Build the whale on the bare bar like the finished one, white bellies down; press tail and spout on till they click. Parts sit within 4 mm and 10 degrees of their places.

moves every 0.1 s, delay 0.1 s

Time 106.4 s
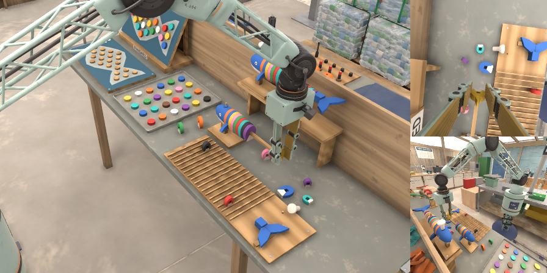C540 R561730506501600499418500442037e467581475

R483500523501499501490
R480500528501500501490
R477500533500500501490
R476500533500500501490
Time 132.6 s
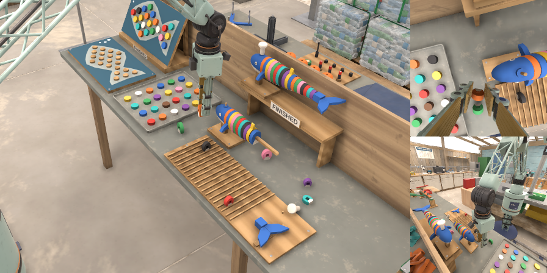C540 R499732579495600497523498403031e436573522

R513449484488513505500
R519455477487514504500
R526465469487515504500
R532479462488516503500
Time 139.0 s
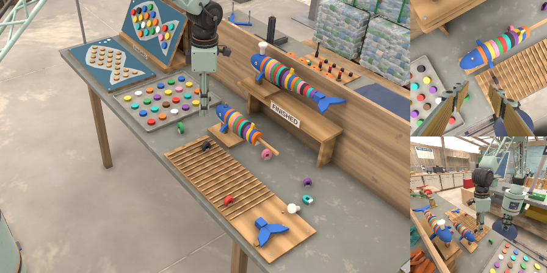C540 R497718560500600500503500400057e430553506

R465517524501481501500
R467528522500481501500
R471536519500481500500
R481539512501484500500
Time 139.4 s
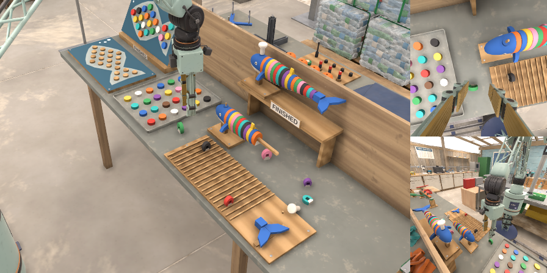C540 R483727569500600499531499405057e424555514

R491535506501489501500
R498521501501494501500
hold
hold
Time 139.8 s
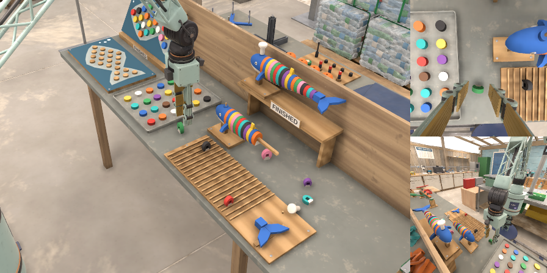C540 R479739572500600499544500410057e426562521

hold
R500514500500499500500
R500525500
R500531501500499501500
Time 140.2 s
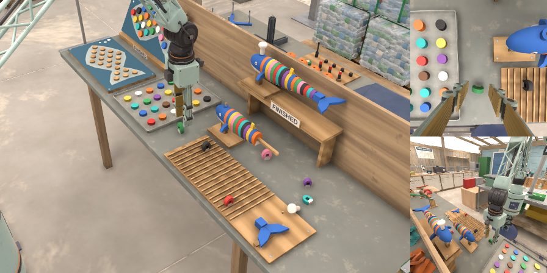C540 R479742572500600500545500411057e427563521

R500525500
R500514500
hold
hold
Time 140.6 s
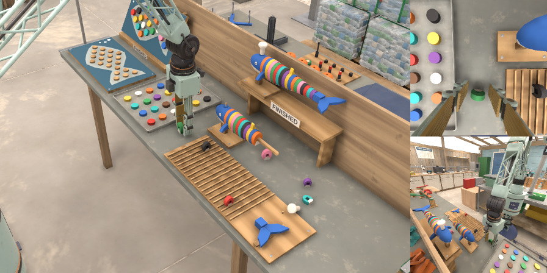C540 R479751572498600500545500411057e430570525

hold
R500500500500500499460
R500500499500500499460
R500500500500500500460
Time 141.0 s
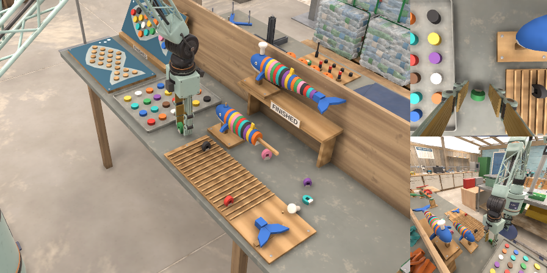C540 R479750572499600500545500411057e430570525

R500500500500500500460
R500500500500500500460
R499500500500500500490
R500500500500500500490
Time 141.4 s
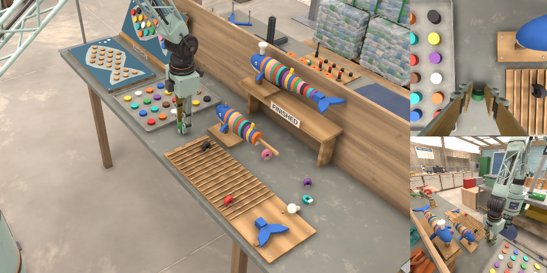C540 R479750572500600500545500411030e430570525

R500500500500500500490
R500500500500500500490
R500500500500500500490
R500497500
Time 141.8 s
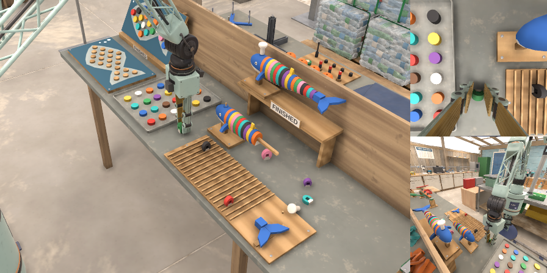C540 R479751572499600500545500411029e430570525

R501483499500501500500
R502467498500503500500
R506453494500507500500
R513450490499511501500
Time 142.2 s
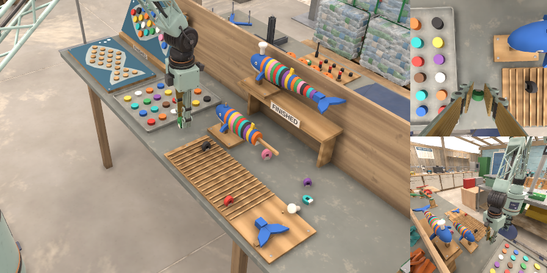C540 R480741571500600501543500410029e428565522

R522454482499514502500
R530460476499515501500
R537471470500516500500
R541480467499517500500
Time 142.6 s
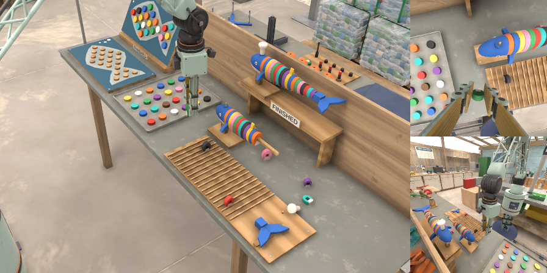C540 R489723564500600501524501403029e426555512

R543487464499518500500
R544489464499518500500
R544490463499519499500
R544490464499519499500
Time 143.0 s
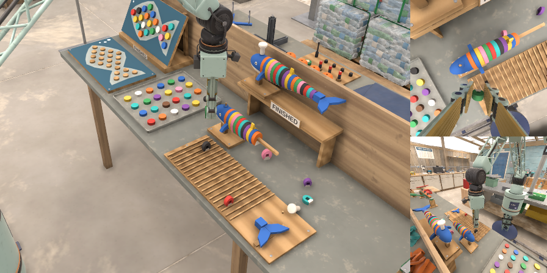C540 R507717549498600501499501400029e434554501

R544491464499519498500
R543490464499519498500
R543490464499520498500
R544490464499520499500
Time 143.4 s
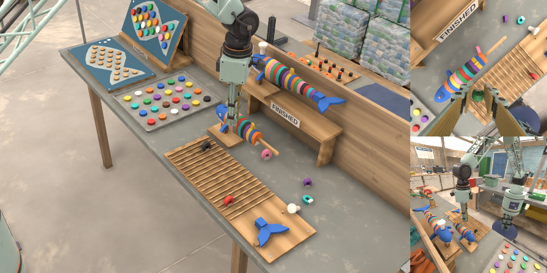C540 R525713534499600501471500404029e442556491

R544490464499519499500
R544490464499518499500
R543492464500518498500
R544495464500518498500
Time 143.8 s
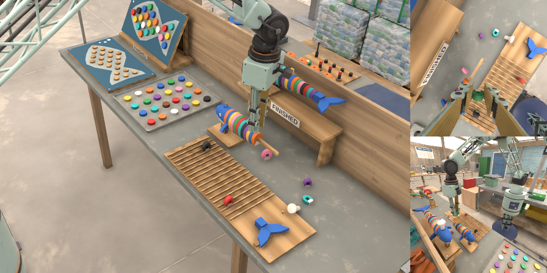C540 R543709519499600500446499416029e451561482

R542505465499517498500
R539519468499515499500
R530536475499514499500
R521546483500513498500
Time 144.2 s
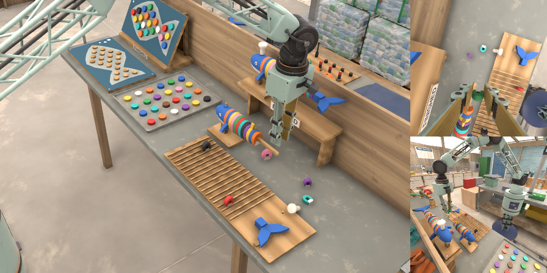C540 R560712505498600500428499431029e461570474

R510546492500510497500
R504537497499507497500
R501521500499504498500
hold
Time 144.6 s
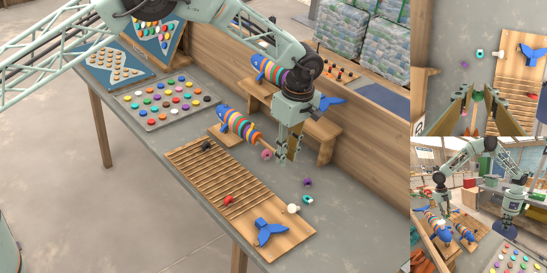C540 R564729502500600500419500441029e468581472

R499500501
hold
hold
hold
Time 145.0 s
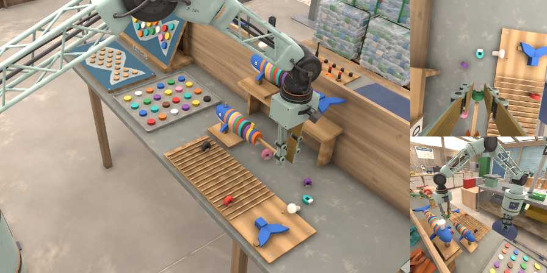C540 R564730502500600500419500442029e469582473

R496500505
R492501510501499500500
R491500512
R493500510
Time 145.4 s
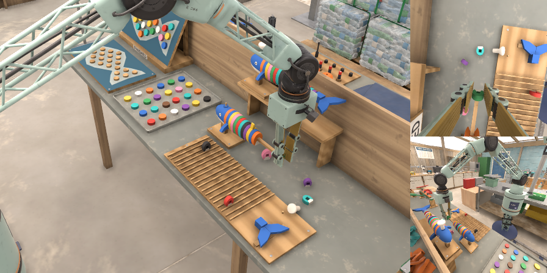C540 R562730505500600500419500441029e468581474

R493500510
R490501514
R485500520
R481500526500500500490
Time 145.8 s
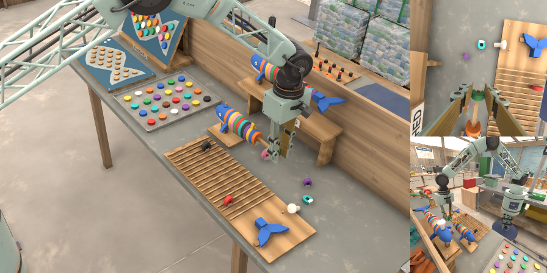C540 R559730509500600500419501441032e466580476

R478500530500500500490
R478500531500500501490
R482499526500500501490
R486500520
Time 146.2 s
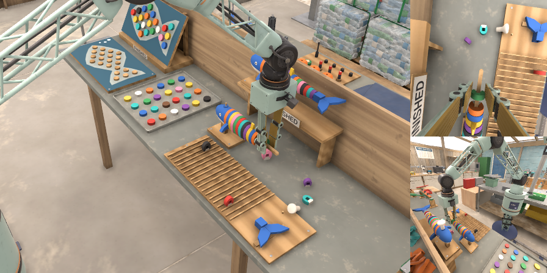C540 R550730521500600500419500441034e462577484

R492500511
R497500504
hold
hold
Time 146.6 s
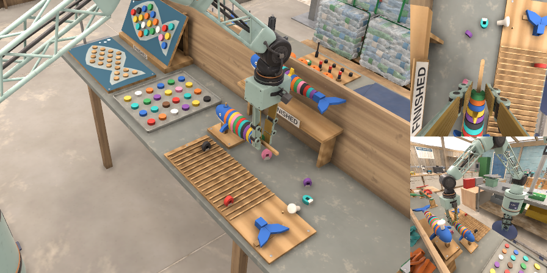C540 R547730525500600500419500441035e460576487

R500499500501500500513
hold
R500498500
R500496500500499500500
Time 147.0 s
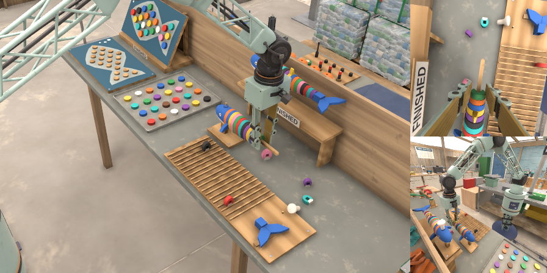C540 R547730525500600501419501441044e460576487

R500485499500497500500
R500472500500494500500
R502462501500489500500
R503461502500485500500
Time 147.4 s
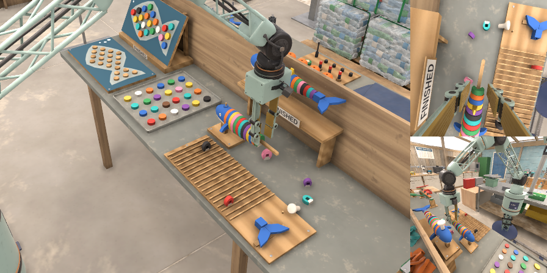C540 R547722525501600501423501436048e458572486

R504464503500482501500
R505466505499481501500
R509473508499481501500
R512481511500481501500
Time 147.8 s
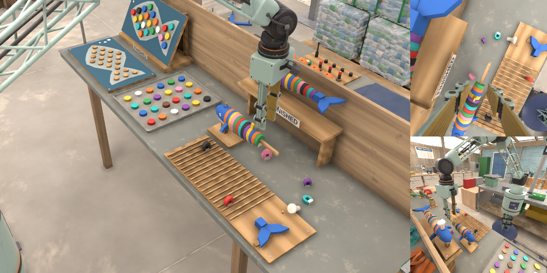C540 R549707527500600500442501419048e454566485

R514497512500482500500
R513513511500482500500
R510526509500481500500
R507529505500481500500
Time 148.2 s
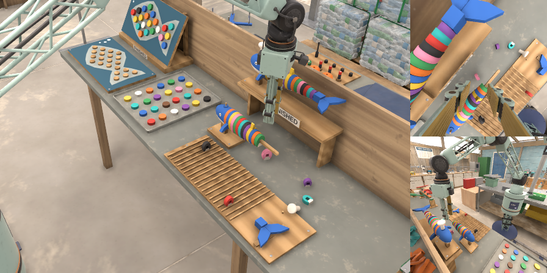C540 R554707532499600500465500406048e456571487

R504529503501481499500
R503530503501482499500
R502531502501482499500
R502532502500482499500
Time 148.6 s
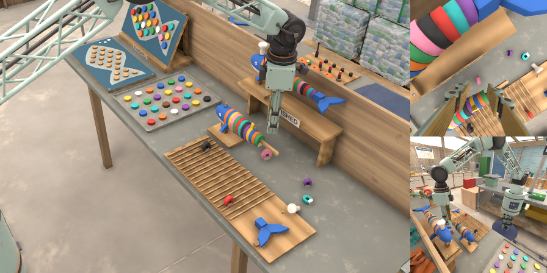C540 R556719533499600500492500400048e461579489

R501535501500481499500
R501535501500482499500
R500534500500485499500
R500529500501488499500
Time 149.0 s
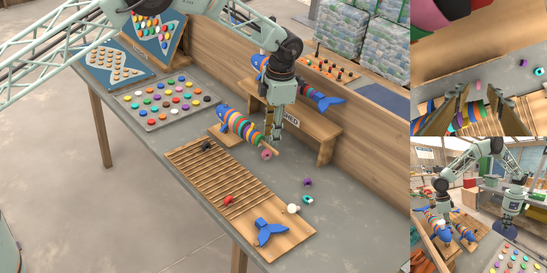C540 R556733533499600500518500402048e464587491

R499517500
hold
R500499500500500500500
hold
